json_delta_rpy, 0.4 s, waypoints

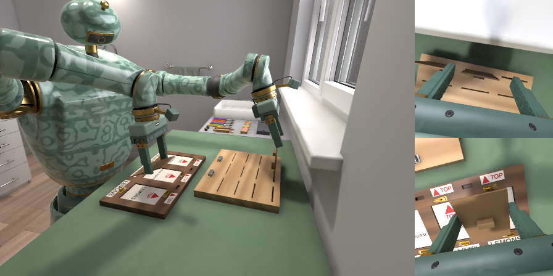R 495 -52 99, 16 4 -99, 31 -95 1, 75. L 735 211 153, 39 13 -91, 30 -95 -1, 89. Base. Camera 926 -443 377, -53 78 -34, 82 57 2

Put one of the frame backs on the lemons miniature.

{"right": {"position": {"x": -39.0, "y": -43.0, "z": -35.9}, "rotation": {"roll": -4.6, "pitch": 14.1, "yaw": 0.4}, "grip": 0.65}, "left": {"position": {"x": -0.6, "y": 0.7, "z": -3.6}, "rotation": {"roll": 0.1, "pitch": -0.2, "yaw": 0.0}}, "base": {"forward": 0.1, "left": 0.1, "turn_left": 0.0}}
